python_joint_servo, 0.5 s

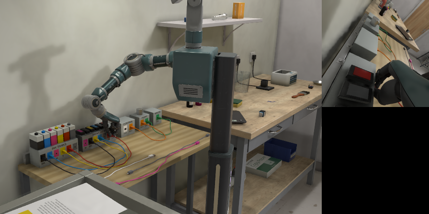R joints 82 7 -115 74 -82 101 14, 469 -39 53, -1 -5 -100, -60 -80 5, 2, tips 11 40 123, 24 56 126, 6 58 127, -11 43 56, -22 42 51. Torso joints 800. Base. Camera -290 1610 746, 28 -92 -29, -96 -29 2
arm.servo_j([1.423, 0.130, -2.010, 1.284, -1.440, 1.769, 0.253])
arm.gripper.move(0.002)
arm.move_thumb(0.011, 0.040, 0.123)
arm.move_index(0.024, 0.056, 0.126)
arm.move_middle(0.006, 0.058, 0.127)
arm.move_ring(-0.011, 0.043, 0.056)
arm.move_little(-0.022, 0.042, 0.051)
torso.move(0.800)
base.move(0.000, 0.000, 0.000)

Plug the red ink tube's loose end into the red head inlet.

arm.servo_j([1.425, 0.130, -2.011, 1.288, -1.442, 1.767, 0.256])
arm.gripper.move(0.017)
arm.move_thumb(0.016, 0.030, 0.124)
arm.move_index(0.024, 0.063, 0.125)
arm.move_middle(0.006, 0.064, 0.125)
arm.move_ring(-0.010, 0.041, 0.063)
arm.move_little(-0.021, 0.039, 0.059)
base.move(0.000, 0.000, 0.001)
